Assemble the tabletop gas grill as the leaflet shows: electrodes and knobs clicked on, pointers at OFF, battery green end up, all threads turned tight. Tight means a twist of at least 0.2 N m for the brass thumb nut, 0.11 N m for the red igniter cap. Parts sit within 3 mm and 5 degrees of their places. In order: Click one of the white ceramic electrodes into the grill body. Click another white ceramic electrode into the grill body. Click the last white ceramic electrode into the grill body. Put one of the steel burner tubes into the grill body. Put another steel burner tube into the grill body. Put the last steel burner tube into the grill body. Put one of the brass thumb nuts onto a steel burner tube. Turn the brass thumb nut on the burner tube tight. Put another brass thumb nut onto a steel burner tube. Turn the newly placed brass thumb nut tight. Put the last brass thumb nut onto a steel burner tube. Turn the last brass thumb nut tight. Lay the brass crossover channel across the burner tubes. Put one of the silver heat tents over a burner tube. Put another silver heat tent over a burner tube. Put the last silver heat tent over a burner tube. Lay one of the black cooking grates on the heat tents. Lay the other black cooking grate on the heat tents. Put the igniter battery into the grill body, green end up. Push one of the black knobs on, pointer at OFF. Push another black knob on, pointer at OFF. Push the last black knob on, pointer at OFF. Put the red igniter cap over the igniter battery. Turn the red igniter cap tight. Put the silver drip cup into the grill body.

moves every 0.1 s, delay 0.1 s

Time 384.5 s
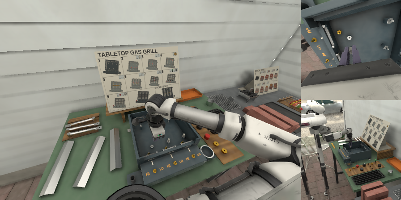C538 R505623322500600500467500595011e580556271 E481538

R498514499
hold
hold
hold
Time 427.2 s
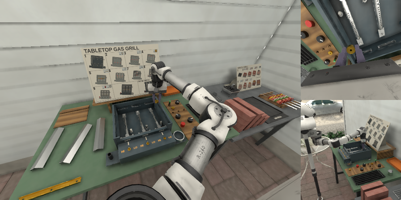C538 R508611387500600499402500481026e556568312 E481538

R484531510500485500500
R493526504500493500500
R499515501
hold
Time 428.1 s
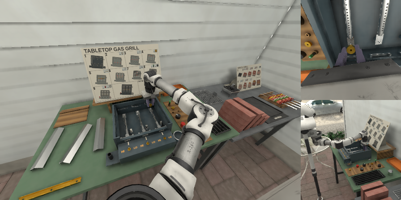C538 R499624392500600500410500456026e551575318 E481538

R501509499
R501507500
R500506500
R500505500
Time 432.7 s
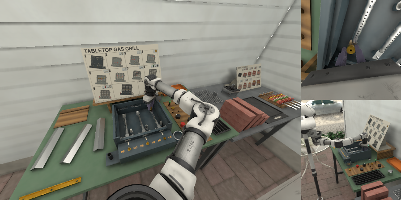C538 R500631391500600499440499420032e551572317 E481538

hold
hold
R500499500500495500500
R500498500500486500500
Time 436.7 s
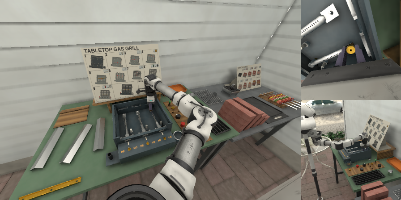C538 R500631391500600499502501600026e551578318 E481538

R500500500500561500500
R500500500501561500500
R500500500501560500500
R500500500500560500500
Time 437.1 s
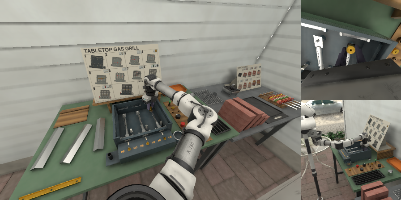C538 R500631392499600499578501563026e551577318 E481538

R500500499500561500500
R499500499500561499500
R499500499500560499500
R499500499500560500500
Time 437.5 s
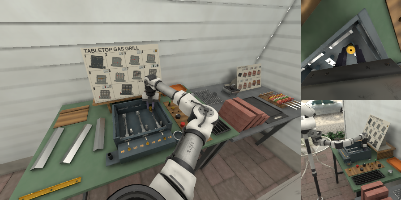C538 R500631392499600499598501481026e552575317 E481538

R499500499500560500500
R499500499500560500500e500500500
R499500500500560500500
R499500500500560500500
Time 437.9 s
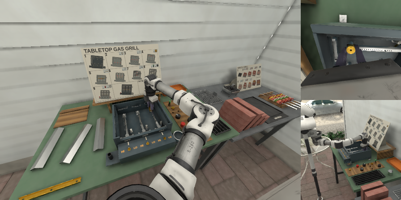C538 R500631392500600500549500413026e552574317 E481538

R499500500500561500500
R499500500500561500500
R499500500500553500500
R499500500500538500500
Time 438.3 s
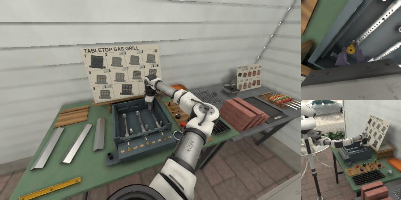C538 R500631391500600500465499406026e552573317 E481538

R499500500500523500500
R499500500500510500500
hold
hold
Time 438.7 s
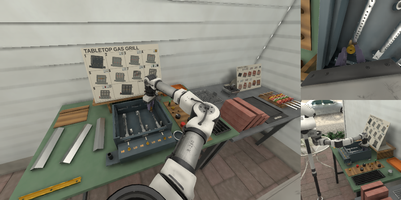C538 R500631391500600499440499420026e551572317 E481538

R499500500500499500510
hold
hold
hold
R500500501500498500500
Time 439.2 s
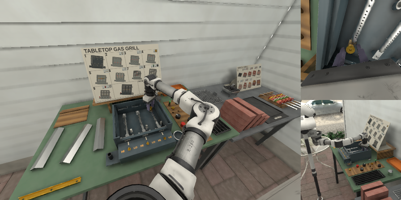C538 R500631391500600499440499420036e551572317 E481538

R500500500500490500500
R500500500500479500500
R500500500500463500500
R501500500500449500500
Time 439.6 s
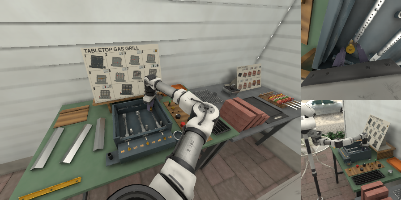C538 R499631391500600499458499409036e551572317 E481538

R500500500500441500500e501507500
R500500500500440500500
R500500500500440500500
R500500500500440500500
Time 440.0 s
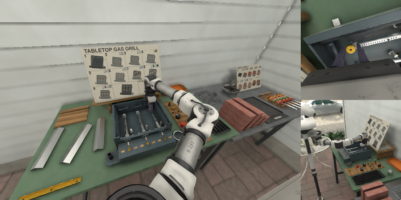C538 R499631391499600499539500408036e552574317 E481538

R500500500500439500500
R500500500500439500500
R500500500500440500500
R500500500500440500500
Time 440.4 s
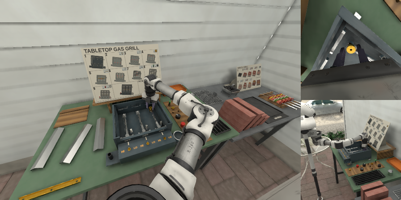C538 R500631391499600499596500471036e552575317 E481538

R500500500500440500500
R500500500500439500500e499505502
R500500500500439500500
R500500500500440500500
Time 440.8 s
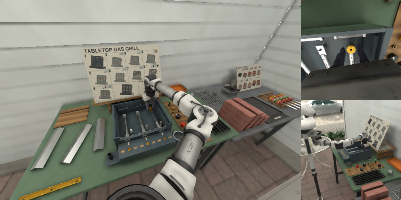C538 R499631391500600499583501555036e552577318 E481538

R500500500500440500500
R500500500500440500500
R500500500500440500500
R500500500500440500500
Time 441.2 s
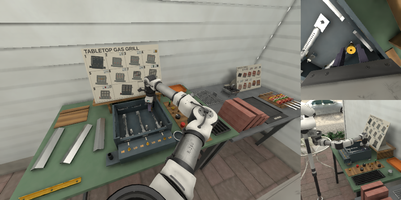C538 R500632391500600500512500599036e552577318 E481538

R500500500500439500500e500504500
R500500500500442500500
R500500500499454500500
R500499500499469500464
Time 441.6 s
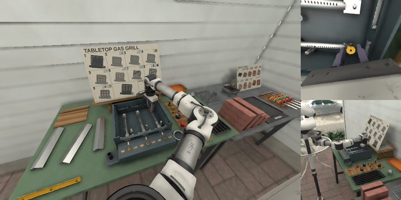C538 R500631391499600500434500575036e552578317 E481538

R500500500500484500500
hold
hold
hold
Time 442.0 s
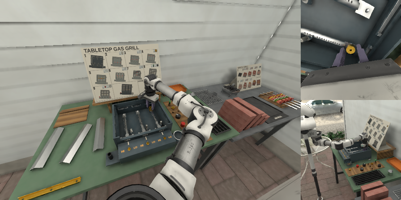C538 R500631391499600500420500560029e552577318 E481538

hold
R500500500500502500500
R500500500500510500500
R500500500500521500500
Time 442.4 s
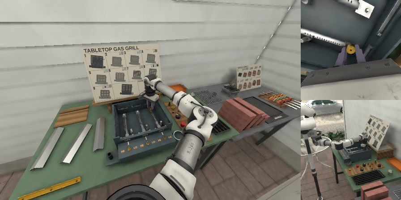C538 R500631391500600499421500562026e552577318 E481538

R499500500500537500500
R500500500500551500500
R500500500500559500500
R500500500500561500500e501501499
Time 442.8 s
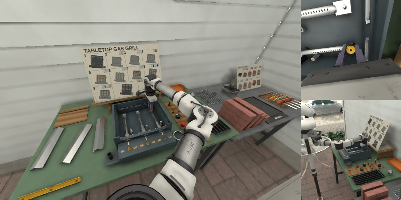C538 R500631391500600499469501595026e552577318 E481538

R500500500500560500500
R500500500500560500500
R500500500500561500500
R500500500500561500500
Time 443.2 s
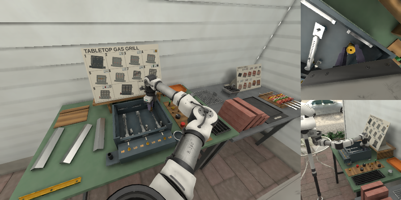C538 R500631392499600499553501585026e552577318 E481538

R500500500500560500500
R500500500500560500500
R499500499500560499500
R499500499500560499500e499500501
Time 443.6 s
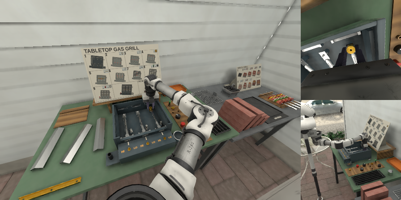C538 R500631392499600499599501514026e552576318 E481538

R499500499500560500500
R499500499500561500500
R499500500500561500500
R499500500500560500500
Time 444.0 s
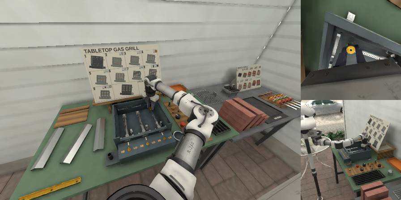C538 R500631392499600500574500433026e552576317 E481538

R499500500500560500500
R499500500500560500500
R499500500500560500500
R499500500500558500500
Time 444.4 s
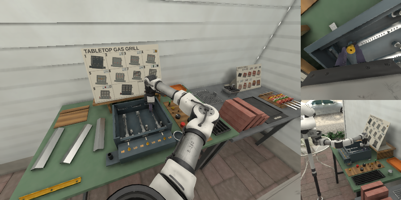C538 R500631392499600500497500400026e552574317 E481538

R499500500500546500500
R499500500500531500500
R499500500500516500500
hold
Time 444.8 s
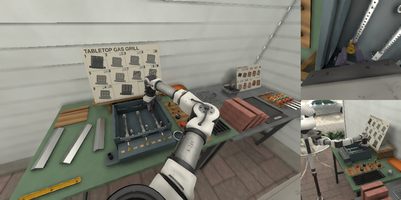C538 R500631391500600500442499419026e552573317 E481538

hold
R499500500500500500510
hold
hold
